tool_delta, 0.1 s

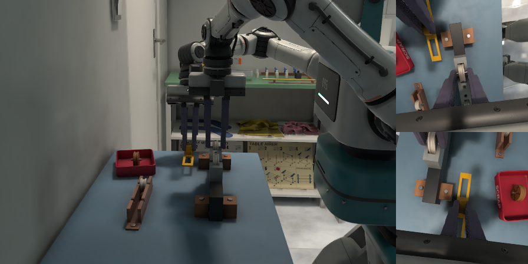R -19 362 1040, -1 92 -39, -100 0 3, 14. L 47 310 926, 0 100 0, 100 0 -3, 25. Camera 1188, 0 29 96, 100 -1 0

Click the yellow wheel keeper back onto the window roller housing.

R501499499500500500486 L499500486500500500516
